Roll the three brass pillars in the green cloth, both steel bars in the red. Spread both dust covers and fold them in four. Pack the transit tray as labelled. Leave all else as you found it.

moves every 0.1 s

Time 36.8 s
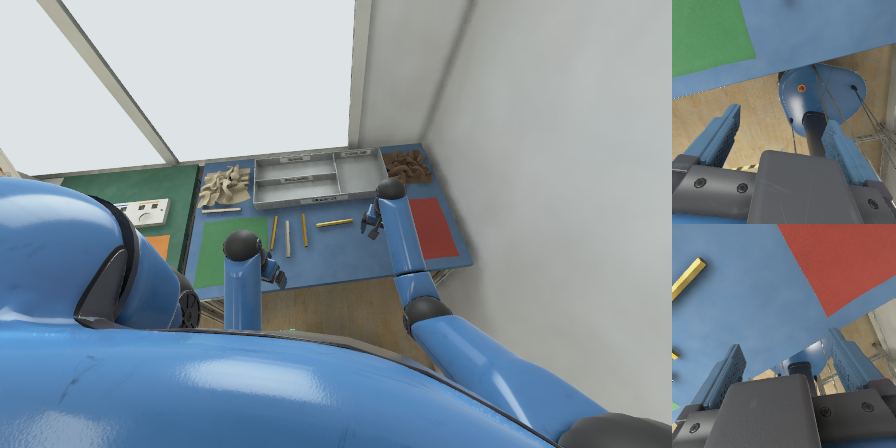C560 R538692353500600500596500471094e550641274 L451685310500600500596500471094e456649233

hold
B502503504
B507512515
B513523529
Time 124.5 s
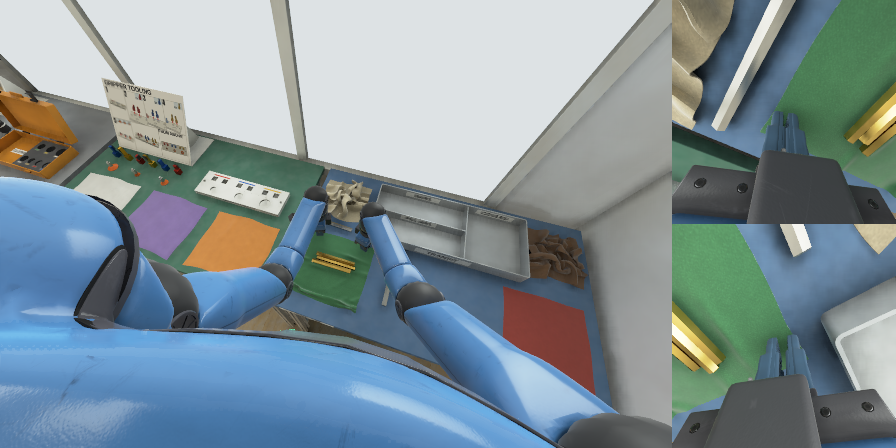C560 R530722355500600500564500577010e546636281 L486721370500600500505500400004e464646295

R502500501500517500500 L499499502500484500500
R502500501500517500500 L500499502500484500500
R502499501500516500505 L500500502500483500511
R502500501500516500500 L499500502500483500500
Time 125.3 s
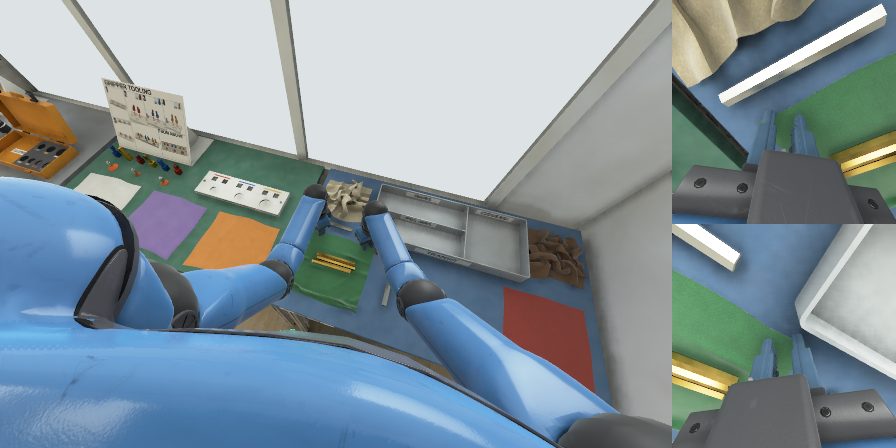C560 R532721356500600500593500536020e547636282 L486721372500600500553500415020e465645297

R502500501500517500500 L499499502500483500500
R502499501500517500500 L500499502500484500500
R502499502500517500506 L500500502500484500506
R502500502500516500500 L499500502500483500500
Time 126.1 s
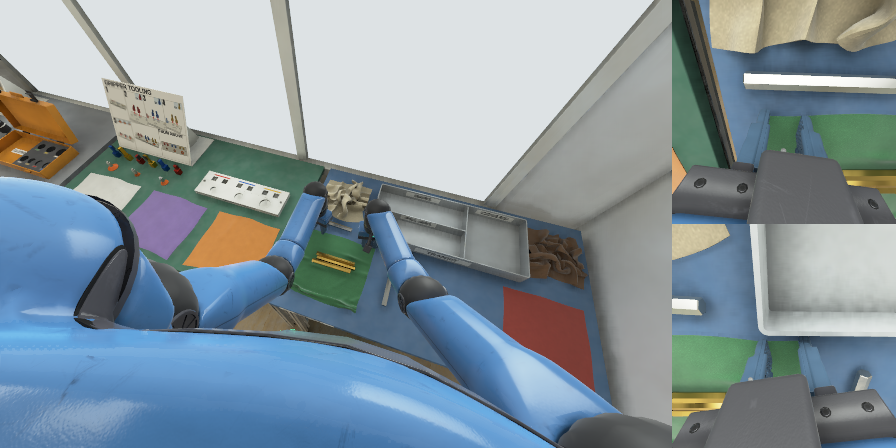C560 R534721357500600500599500485032e547635284 L486721374500600500588500452032e465644299

R502500501500515500500 L499500502501485499500
R501501501500512500500 L500501502501488499500
R501503500500509500500 L500503501500491500500
R500503500 L500503500
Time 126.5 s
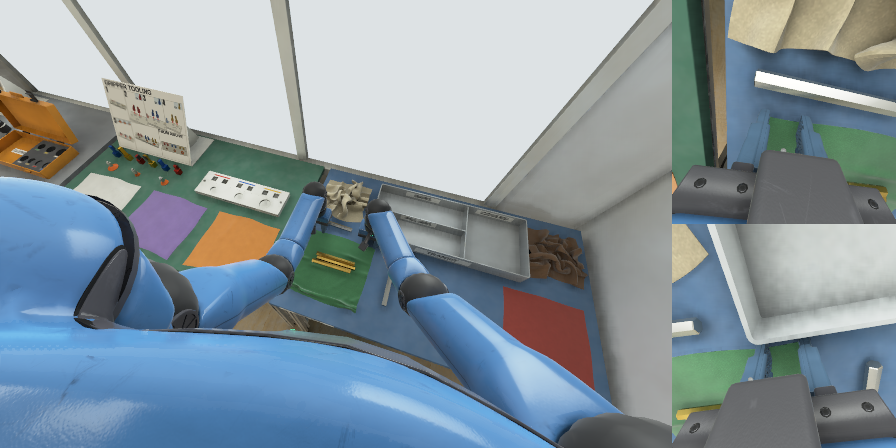C560 R534722358500600500595500469032e548634285 L485722375500600500595500468032e465644300

R500502500500501500500 L500502500500499500500
hold
R500500500
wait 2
R500500500 L500501500
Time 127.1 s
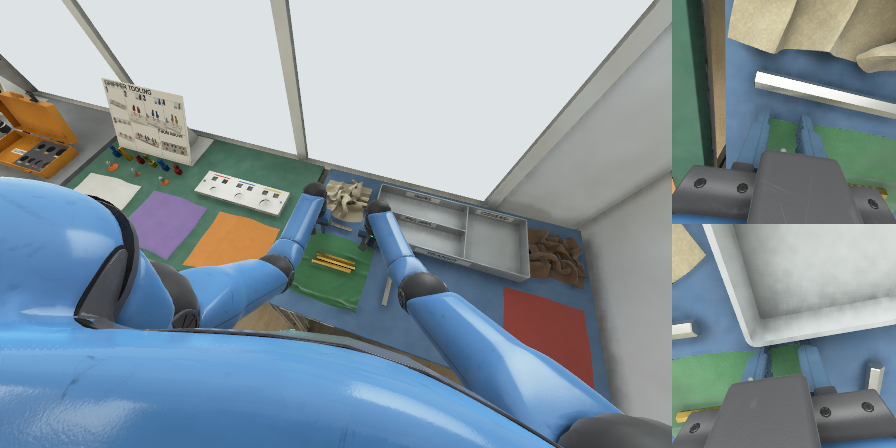C560 R534723358500600500595500468032e547633285 L485722375500600501595500468032e465644300

R500501500 L500502500
R501502500 L500503500
R501503499 L500503499
R501503499 L500503500
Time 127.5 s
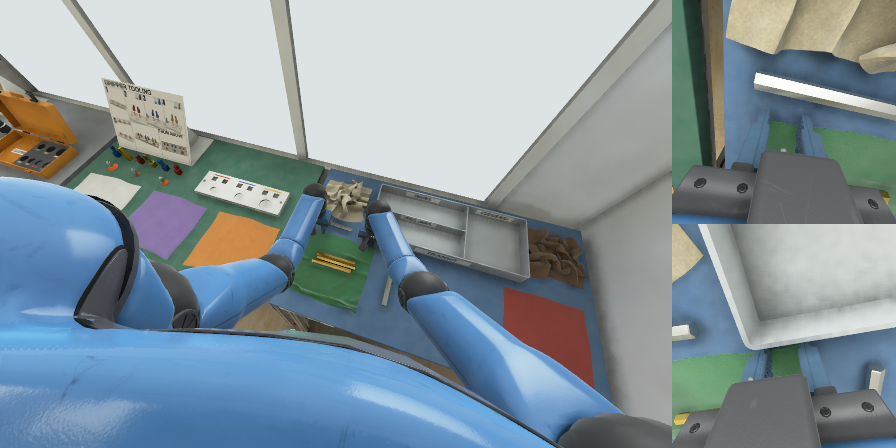C560 R535724358500600500595500468032e547633285 L485724375500600500595500468032e465644300

L500502500
R500500500
L500500499
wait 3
R500501500 L500501500
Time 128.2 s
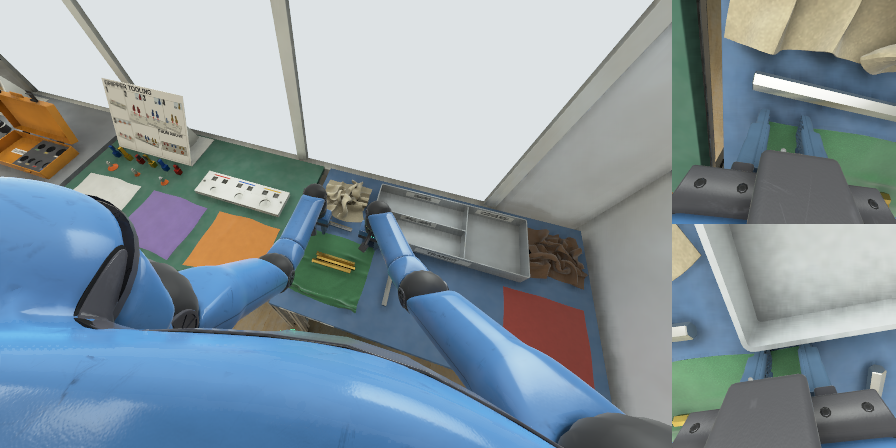C560 R535724358500600500595500468032e547633286 L485724375500600501595500468032e465643300

R500503500 L500502500
R500503500
R500504499 L500502500
hold
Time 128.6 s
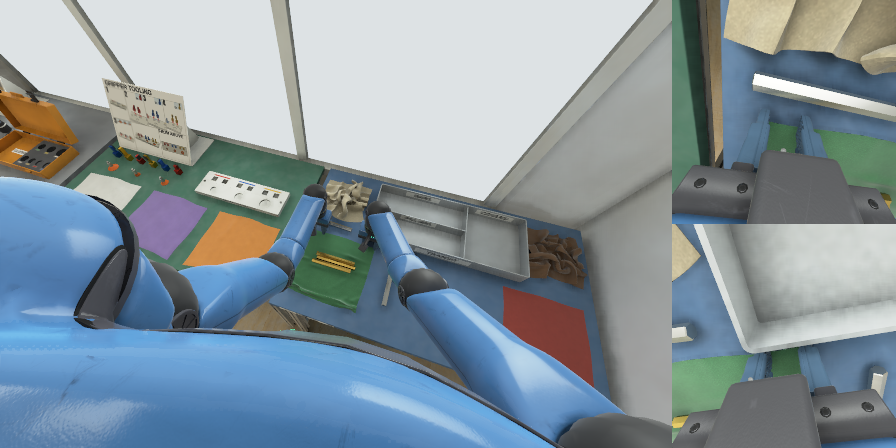C559 R535725358500600500595500468032e547632287 L485725375500600501595500468032e465643301

R500503499
L500503500
R500503499500500500496 L500503500500500500496
R499503500 L501503499
R498503500500500500492 L502502499500500500492
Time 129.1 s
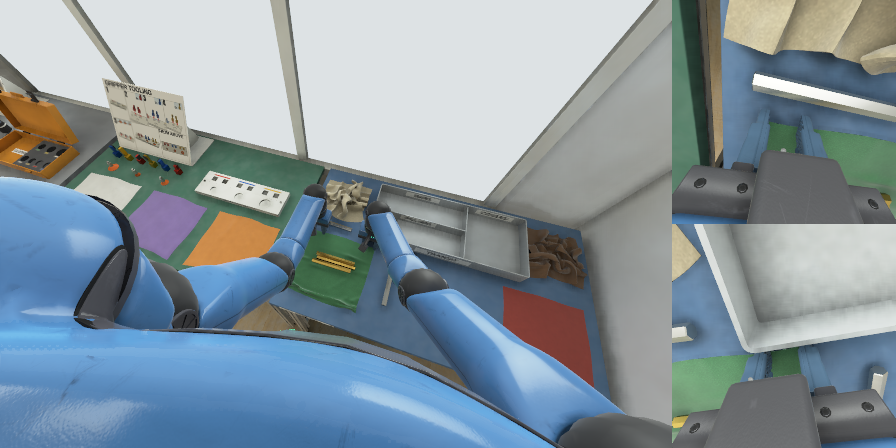C559 R535725358500600500595500468028e547632287 L486725375500600501595500468032e465643301

R498503500 L502502499
R498503500500500500496 L502503500500500500496
R498503500 L502503499
R498503500500500500496 L502503499500500500496
